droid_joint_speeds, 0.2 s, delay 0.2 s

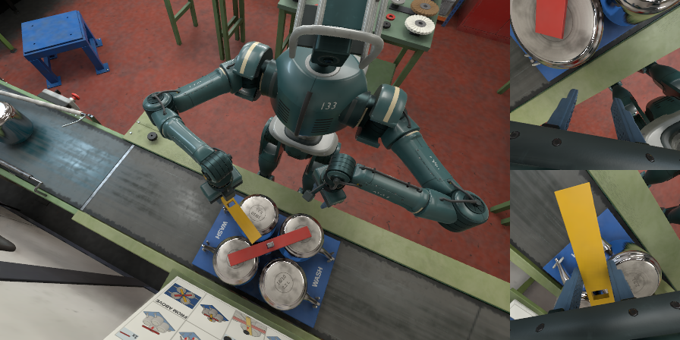R joints 90 35 -78 105 -87 102 8, 435 -125 218, 0 -1 -100, -88 47 0, 35. L joints 94 49 -84 137 98 -94 43, 299 150 196, 1 0 -100, -70 -71 0, 50. Torso joints 500. Base. Camera 644 71 965, -40 -18 -90, -43 90 1

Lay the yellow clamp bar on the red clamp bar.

[0.03, -0.79, -0.07, -0.61, -0.06, -0.07, 0.56, 1.00, 0.00, -0.01, 0.00, 0.00, 0.00, 0.00, 0.01, 0.54, 0.000, 0.000, 0.000, 0.00]
